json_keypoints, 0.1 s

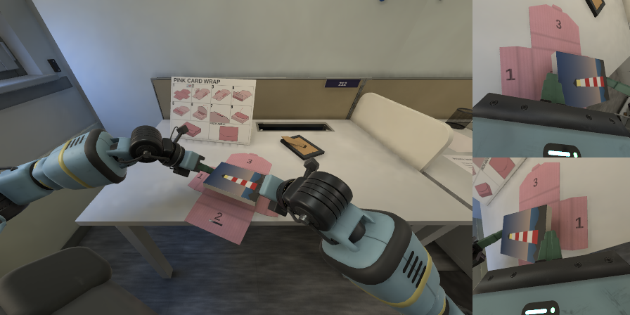R 542 81 822, 52 49 -70, 22 -87 -45, 0. L 552 277 820, 54 -44 -71, -25 -90 36, 0. Base. Camera 235 36 1179, 72 33 -61, 41 -91 0
{"right": {"points": [480.1, 22.4, 906.5, 540.0, 89.8, 826.7, 544.3, 72.4, 817.8]}, "left": {"points": [486.7, 329.4, 905.7, 549.6, 267.8, 823.6, 554.6, 285.8, 816.3]}, "base": [0.0, 0.0, 0.000]}

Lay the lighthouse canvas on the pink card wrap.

{"right": {"points": [480.1, 24.1, 906.4, 539.6, 92.4, 827.1, 544.1, 75.0, 818.1]}, "left": {"points": [487.3, 327.2, 905.6, 549.9, 264.4, 824.1, 554.9, 282.3, 816.7]}, "base": [-3.4, 6.9, 0.006]}
